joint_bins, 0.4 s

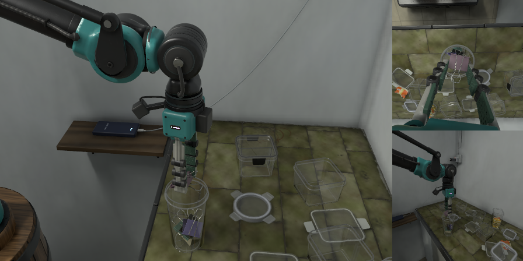R joints 92 7 111 0 90 12, 196 -566 183, 0 0 -100, 97 -24 0, 40. Camera -418 -653 693, 83 9 -55, 11 -99 0

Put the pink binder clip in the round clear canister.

128 133 141 128 128 128 66
